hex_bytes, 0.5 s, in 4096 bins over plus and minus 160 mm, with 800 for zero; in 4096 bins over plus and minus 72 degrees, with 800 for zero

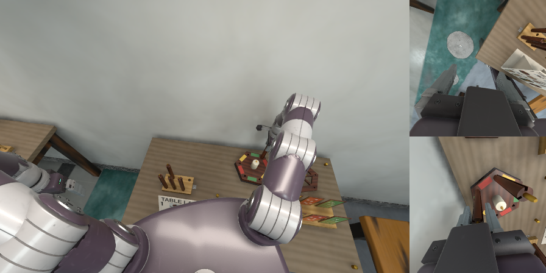R 361 848 509, 0 100 1, -23 1 -97, 34. L -480 615 172, 1 100 -1, 98 -1 21, 94. Base. Camera 1021, 0 83 56, 100 0 0

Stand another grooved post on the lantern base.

7D08175FA80A7FC7F29938018057FE800800800000800800800
